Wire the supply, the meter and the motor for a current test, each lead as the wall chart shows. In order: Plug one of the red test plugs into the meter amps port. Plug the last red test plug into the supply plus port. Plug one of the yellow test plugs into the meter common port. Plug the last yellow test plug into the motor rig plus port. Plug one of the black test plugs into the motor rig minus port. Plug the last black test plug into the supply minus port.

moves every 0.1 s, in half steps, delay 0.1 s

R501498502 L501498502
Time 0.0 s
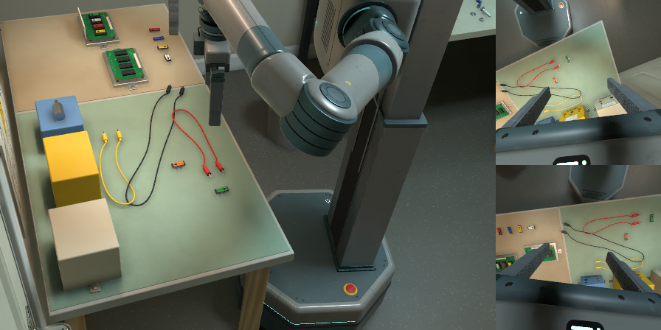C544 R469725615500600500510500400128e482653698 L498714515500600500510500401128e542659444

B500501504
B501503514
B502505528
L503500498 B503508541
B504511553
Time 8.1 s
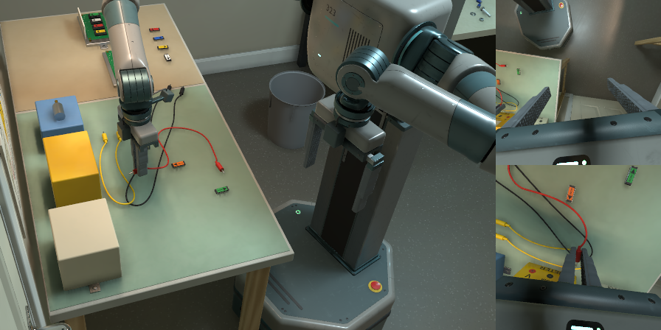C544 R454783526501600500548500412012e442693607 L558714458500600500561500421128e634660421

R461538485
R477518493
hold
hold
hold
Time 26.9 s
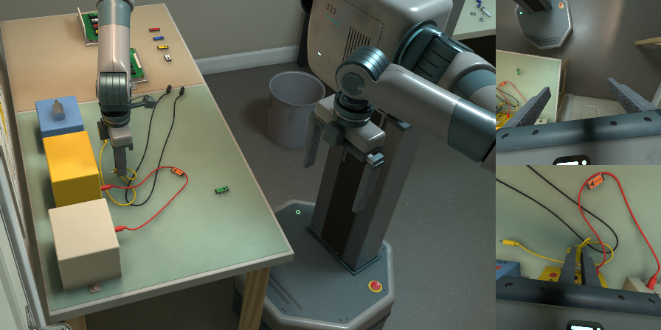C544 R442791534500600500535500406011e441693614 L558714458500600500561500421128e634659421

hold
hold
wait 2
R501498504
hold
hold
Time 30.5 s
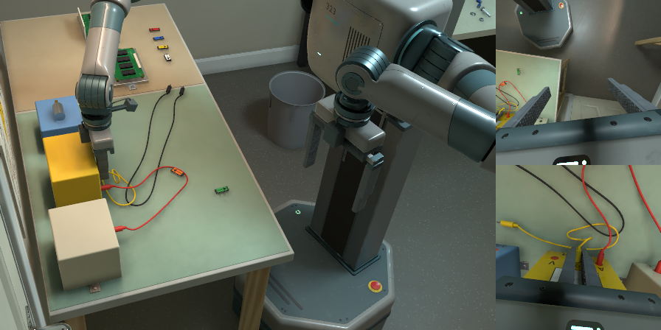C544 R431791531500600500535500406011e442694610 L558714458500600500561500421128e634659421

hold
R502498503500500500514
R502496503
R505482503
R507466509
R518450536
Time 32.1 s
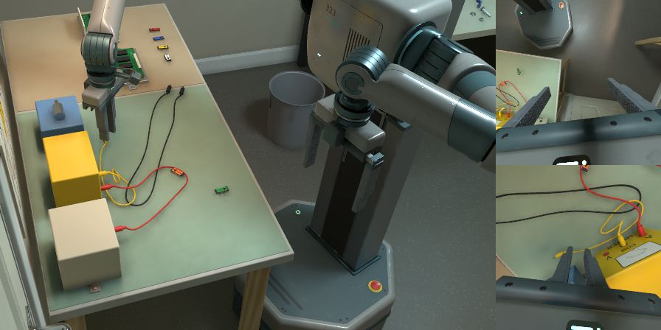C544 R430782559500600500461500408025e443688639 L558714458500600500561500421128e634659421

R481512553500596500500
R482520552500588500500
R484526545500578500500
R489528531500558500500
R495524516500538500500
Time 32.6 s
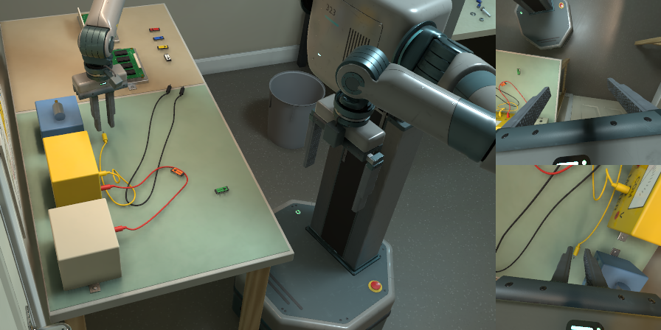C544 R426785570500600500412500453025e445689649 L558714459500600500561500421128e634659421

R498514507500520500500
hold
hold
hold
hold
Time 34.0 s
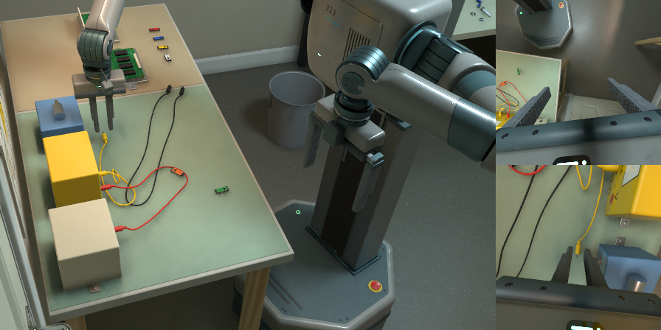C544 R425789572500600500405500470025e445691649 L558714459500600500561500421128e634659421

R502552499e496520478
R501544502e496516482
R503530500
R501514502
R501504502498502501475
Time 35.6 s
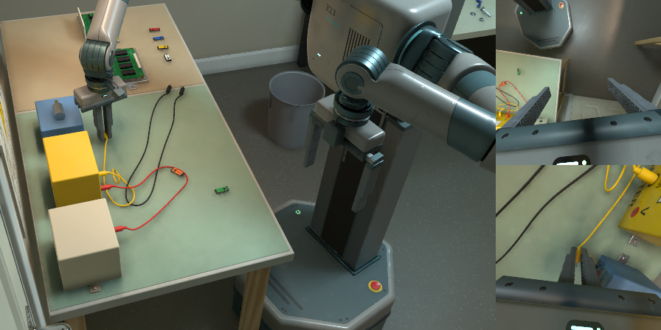C544 R425796572500600499423500436011e445694648 L558714459500600500561500421128e634659421

R502474506502394499500e499484498
R503478510500394500500e502486509
R504480515500396500500e502486509
R504486522500404500500
R504492522500414500500
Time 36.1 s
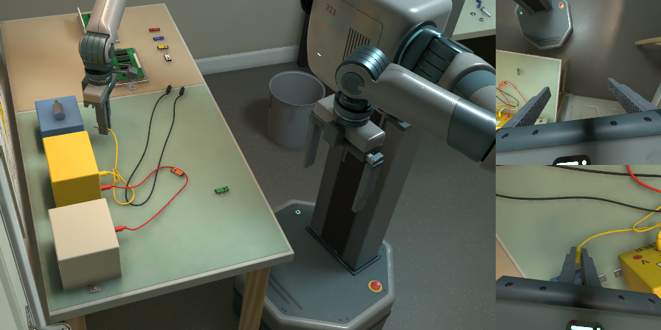C544 R426791574500600500491500400011e445690650 L558714458500600500561500421128e634659421

R500500520500438500500
R497506512500460500500
R497506505
hold
R500500500501498502500
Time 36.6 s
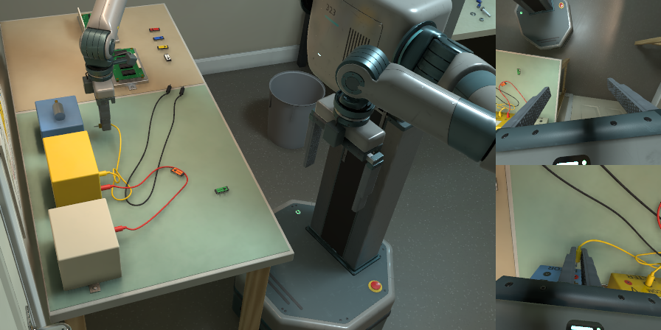C544 R425791577501600500534500406011e446690652 L558714459500600500561500421128e634659421

hold
hold
hold
hold
R493498498
R482496494
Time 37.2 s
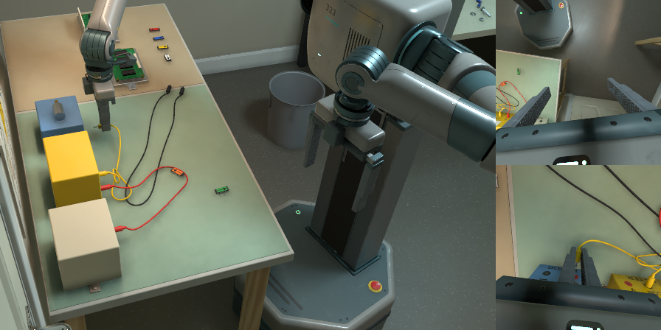C544 R425792577500600500535500406011e446690652 L558714459500600500561500421128e634659421

R473496491
R469496489
R470498488498500501500
R474498490
R485498494
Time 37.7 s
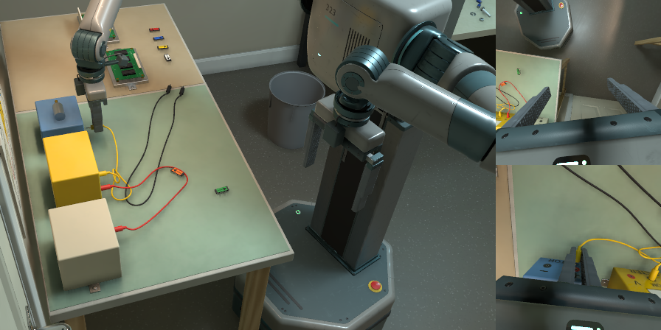C544 R420791575500600500535500406011e445690649 L558714459500600500561500421128e634659421

hold
R496496501
R497496500
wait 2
R492496499
R486496495
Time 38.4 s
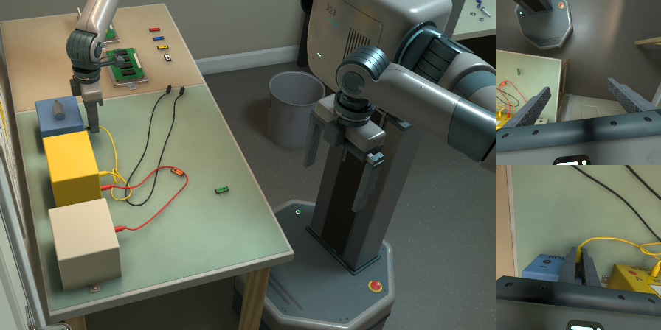C544 R418792574500600500535500406011e445691648 L558714459500600500561500421128e634659421

R479496493
R479496493
R477496493
R477498493
R481498495
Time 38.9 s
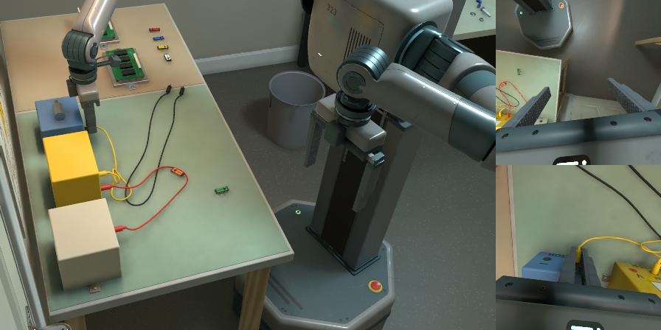C544 R416791573502600500535500406011e444691646 L559714459500600500561500421128e634659421

hold
R494498499
R502498503
R505498503
hold
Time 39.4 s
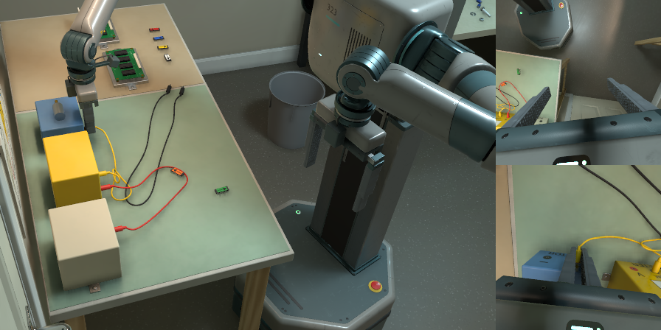C544 R416791573501600500535500406011e444691646 L558714458500600500561500421128e634659421

hold
hold
hold
R501496502500500500514
R501494502
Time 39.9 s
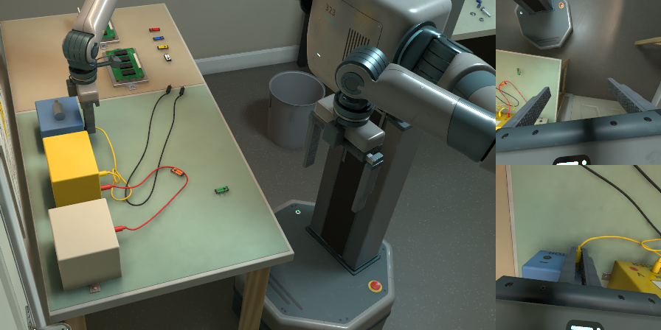C544 R416792573500600500535500406011e445691647 L558714458500600500561500421128e634659421

R504480502
R513464507e502480509
R539446528500508500500
R566440552500518500500
R585450576500542500500
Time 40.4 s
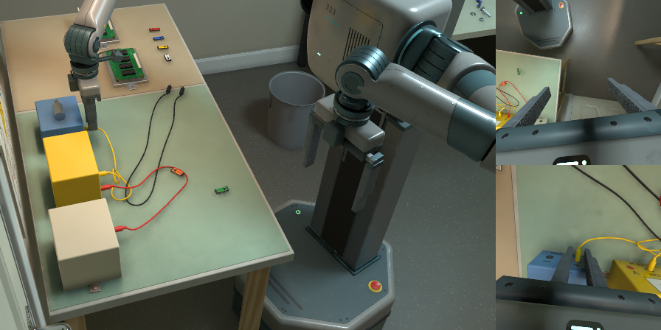C544 R418787575500600500534500406025e445688650 L558714458500600500561500421128e634659421

R586466588500566500500
R581480591500586497500
R575490589500596497500
R569494585500600497500
R567496582502600499500
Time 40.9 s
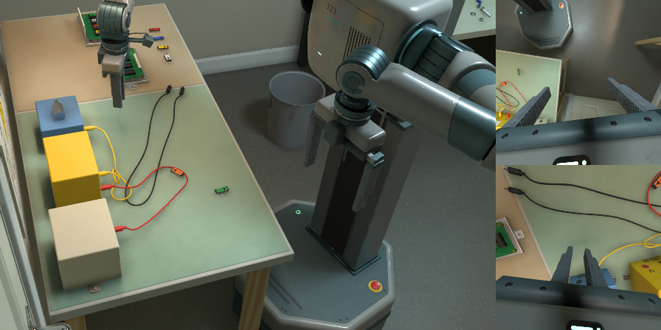C544 R435779592499600500487500401025e454687671 L558714459500600500561500421128e634659421

R564498582502600499500
R564500582500600500500
R562502583499600498500
R561504584499600498500
R562510586499600498500
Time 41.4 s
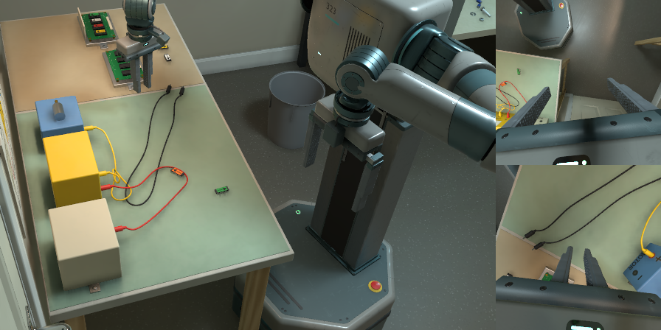C544 R449779610500600500423499436025e467688690 L558714459500600501561500421128e634659421

R563516588502598499500e579508572
R560526583502588499500e578510564
R554534572502574499500e567512554
R538536552500554500500
R523534530500536500500
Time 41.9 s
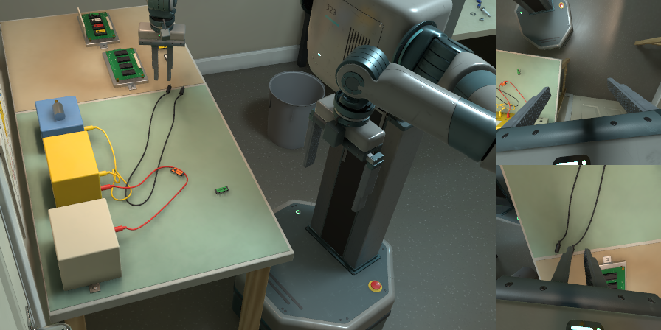C544 R461784627500600500400500500025e484690705 L558714459500600500561500421128e634659421

R511522514
R506510505500508500500
hold
R503498500
hold
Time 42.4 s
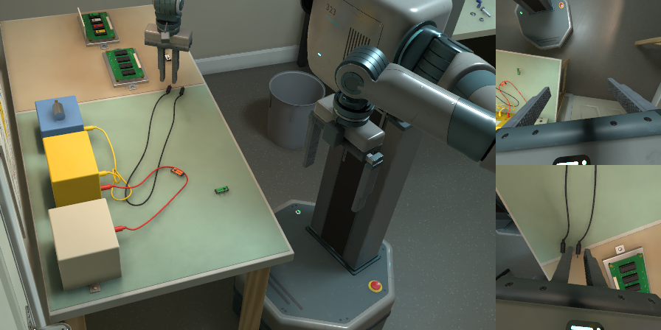C544 R464789631500600500401500516025e487691707 L558714459500600500561500421128e634659421

hold
hold
hold
R499498498
hold
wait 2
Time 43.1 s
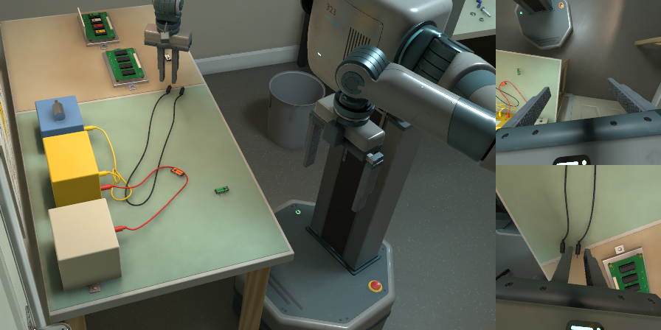C544 R464789631500600500401500516025e487691707 L558714459500600500561500421128e634659421

hold
R503516500
R503534500500498500500
R502550503
R502552503
R501542502
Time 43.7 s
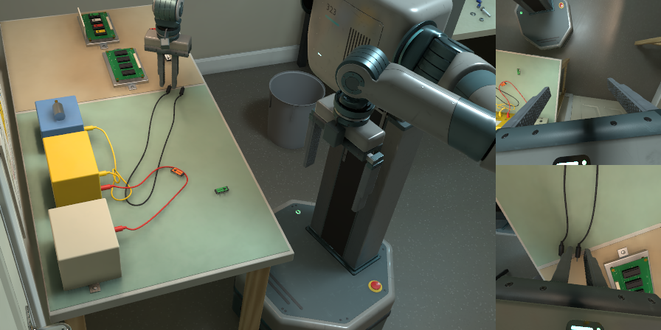C544 R464795631500600500401500515025e485691706 L558714459500600500561500421128e634659421

R503530500
R503516500
R503506500500500500475
hold
R503498500
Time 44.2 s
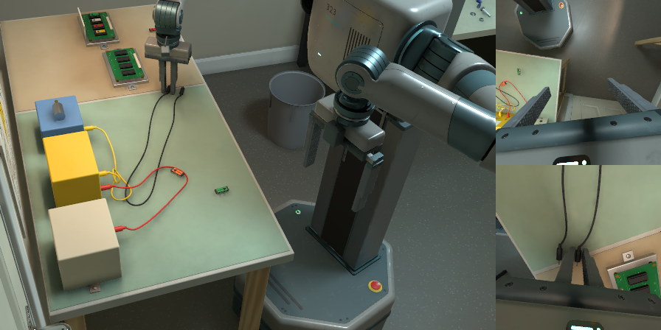C544 R464799631500600500401500515012e482691704 L558714459500600500561500421128e634659421

R502500499500500500506
hold
hold
R501498502
hold
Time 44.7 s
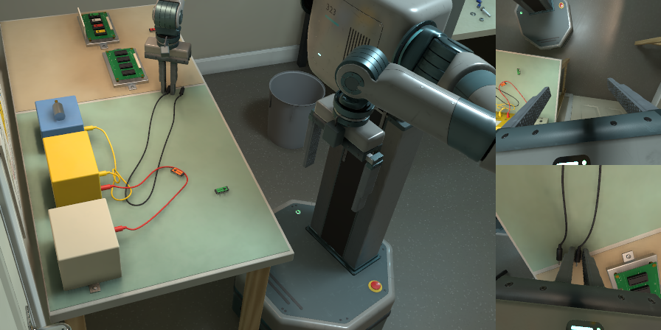C544 R464800631500600500401500515018e482691703 L558714459500600500561500421128e634659421

hold
R501496502
R501496502500500503500
R501496502500500503482
hold
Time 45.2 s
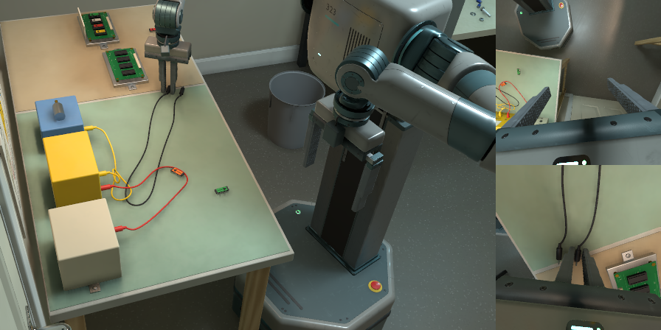C544 R464799631500600500401500515018e482691704 L558714459500600500561500421128e634659421

R503498500
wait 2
R503488500500498500500
R502472499500496500500
R495446494500480500500
R489420486500456500500
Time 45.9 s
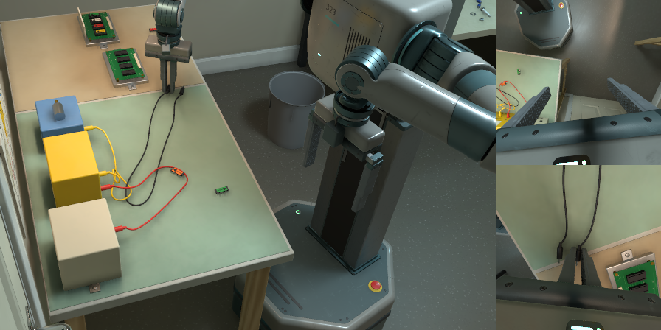C544 R464798631499600500401499514012e484691705 L558714459500600500561500421128e634659421

R476410473500432500500
R464416460502416499500
R452434449503410500500
R442454439503406500500
R440470436501404502500
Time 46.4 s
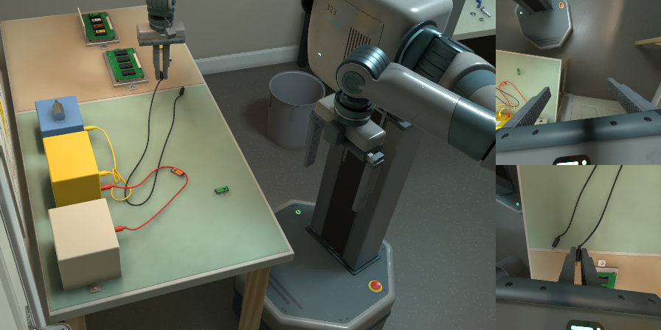C544 R458782625500600500406500467012e482690703 L558714459500600500561500421128e634659421

R438482434500404500500
R438490437500404500500
R437494435498404501500e436490431
R435498436500404503500e439490428
R431502435500404503500e441490424
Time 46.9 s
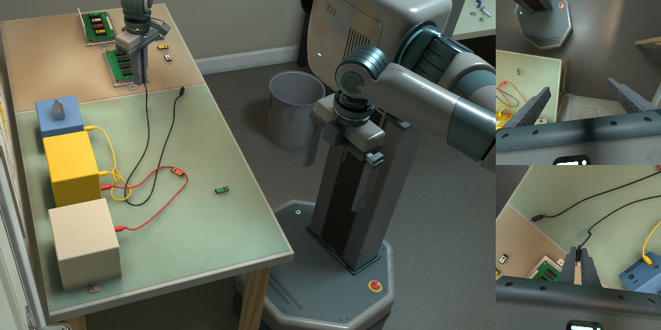C544 R444778612500600500450500413012e468689690 L558714459500600500561500421128e634659421

R430514436501406502500e442496419
R427526435501408502500e445500416
R430544440498420501500e449506415
R436558451498434501500
R447556465500456503500
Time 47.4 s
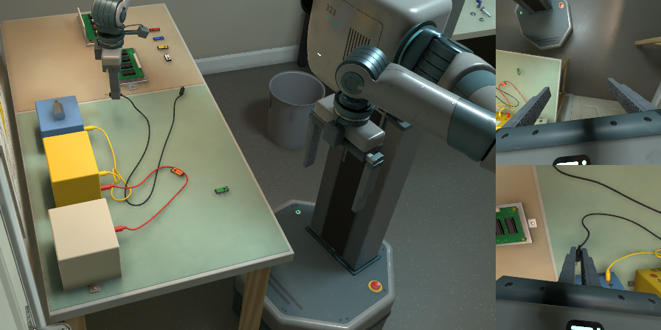C544 R428782598500600500516500401012e456688674 L558714459500600500561500421128e634659421

R460544478500478503500
R474524490
hold
R497500500
hold
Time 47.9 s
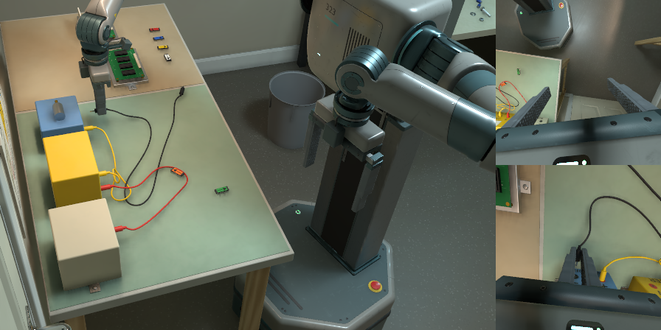C544 R420791593500600500535500406012e451690665 L558714459500600500561500421128e634659421

hold
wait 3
R502498503
hold
hold
hold
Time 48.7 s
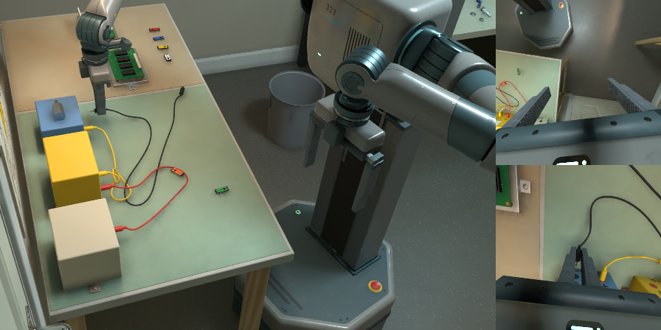C544 R420791593499600500535500406012e451690665 L558714459500600500561500421128e634659421

R491498495
R480500490500498500500
R471500485
R469500486
R473498488500500500500
R478498492
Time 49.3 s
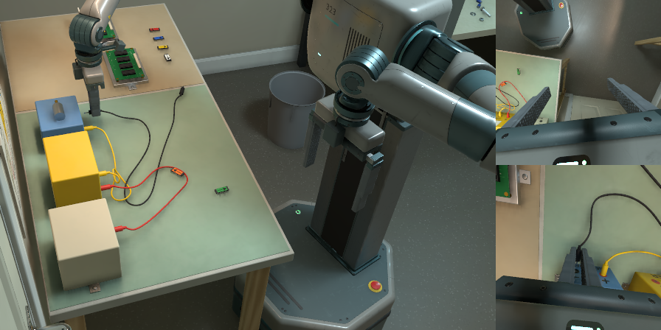C544 R415791591500600500536500407012e450691662 L558714459500600500561500421128e634659421

R481496492
R481496492
R479498493
R478498492
R478498492
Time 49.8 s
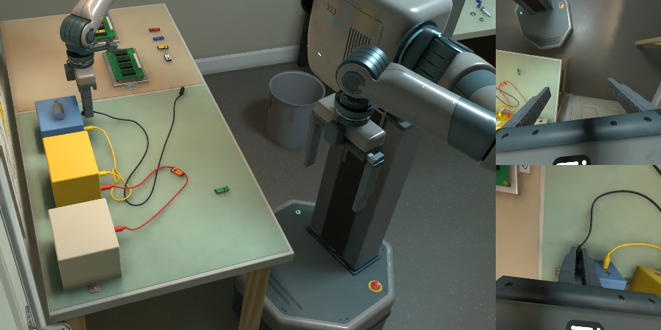C544 R411791589501600500535500406012e448691658 L558714459500600500561500421128e634659421

R475498491
hold
R486498495
R494498499
R504498502
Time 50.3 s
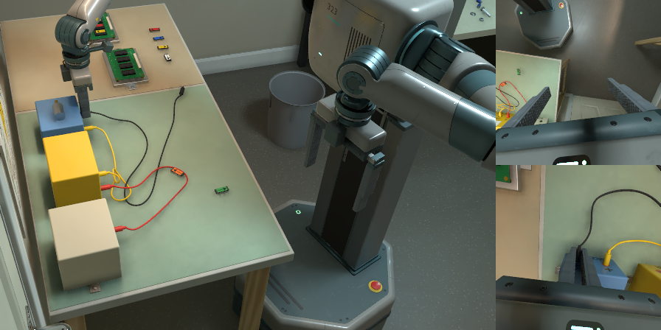C544 R409791589502600501535500407012e448692656 L559714459500600500561500421128e634659421

R505498503
hold
hold
hold
hold
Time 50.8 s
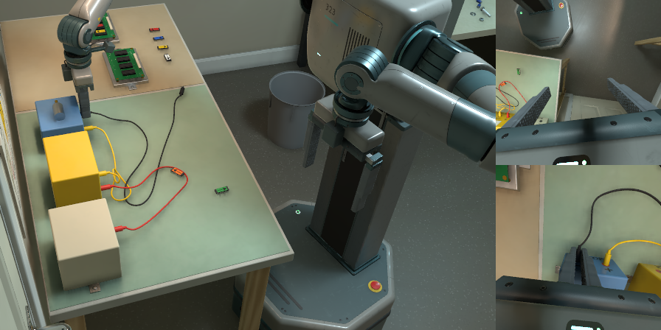C544 R409791589500600500535500406012e448691658 L558714458500600500561500421128e634659421

R503498500500500500513
R503494500
R506480501
R514464505
R543448522500506500500
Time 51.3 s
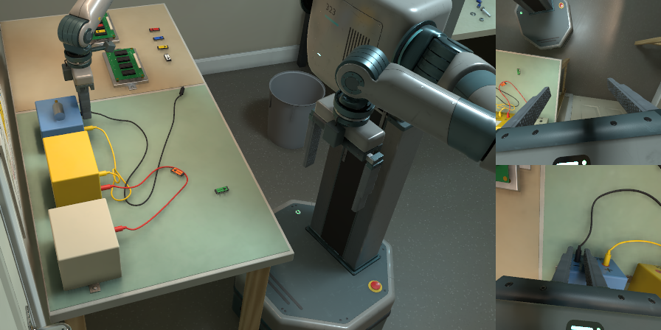C544 R410790589500600500535500406025e448691658 L558714459500600500561500421128e634659421

R573442542500518500500e526472566
R597448556500542500500
R606466564500566500500
R606480567500584497500
R599490565500592497500
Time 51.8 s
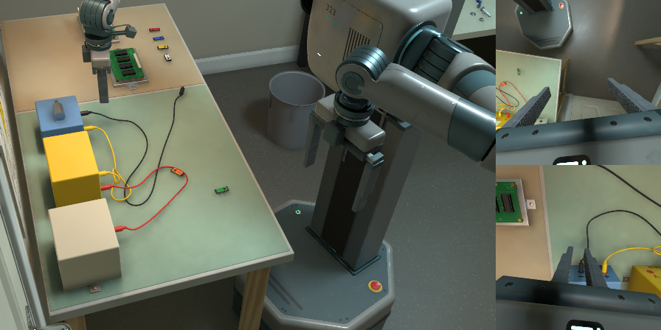C544 R424780597499600500516500401025e455687672 L558714459500600500561500421128e634659421

R594494561500596497500
R591496561499598498500
R590498559500598500500
R587500559500600500500
R587502559500600497500
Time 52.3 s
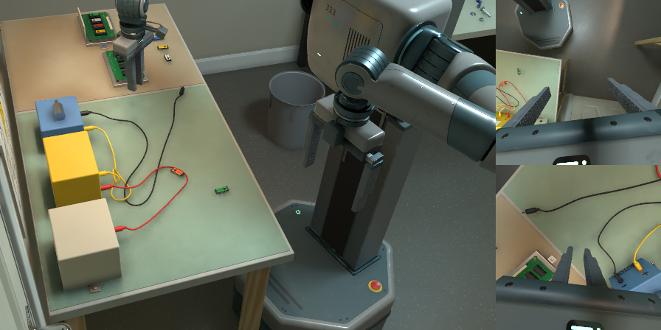C544 R444779610499600500448499415025e467689689 L558714459500600500561500421128e634659421

R585504560500598497500
R589510562499598498500
R590516564500594500500
R586526562500586500500e569506553
R575534553502574499500e556506543
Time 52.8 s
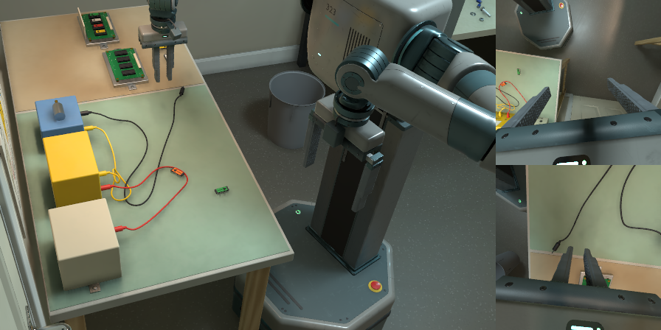C544 R463781623499600500404499472025e481689703 L558714459500600500561500421128e634659421

R554538537499554498500
R534534521499534498500
R519522511499518498500
hold
hold
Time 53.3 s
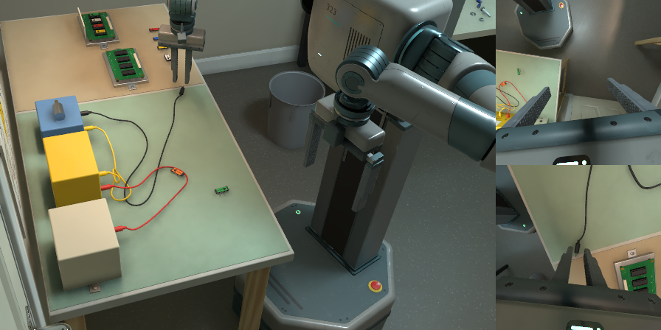C544 R474788631500600500400500510025e489690709 L558714459500600500561500421128e634659421

hold
R502516499501500502500
R502534496501502502500
R502548496
R502550499500502500500
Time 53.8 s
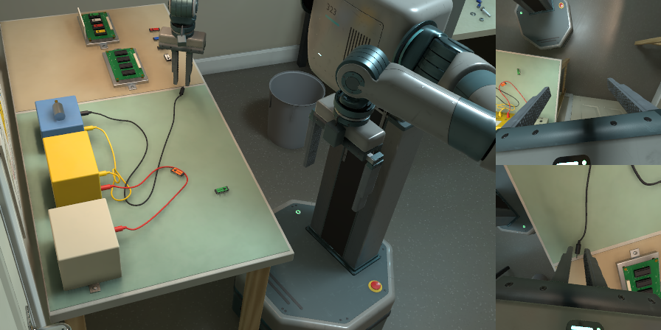C544 R474791631500600500401500511025e488690708 L558714459500600500561500421128e634659421

R503542500
R503528500
R503514500
R501504502500500500475
hold
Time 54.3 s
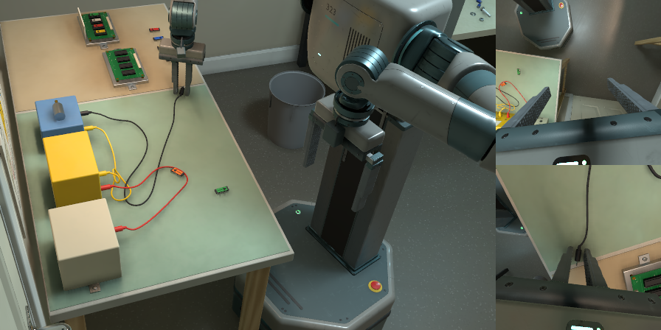C544 R474799630500600500401500512025e483691704 L558714459500600500561500421128e634659421

hold
hold
R502496499
R500482497
R495460494
R481432472500490500500
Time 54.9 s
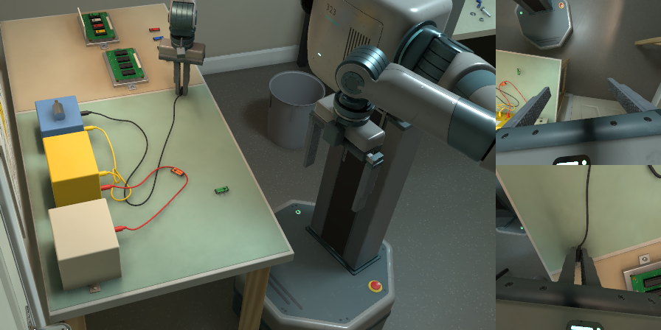C544 R474799630500600500401500512011e483691704 L558714459500600500561500421128e634659421

R466412443500480500500
R454412409500466500500
R449426383500458500500
R444446366500450500500e382486381
R443462359500446500500e383480363
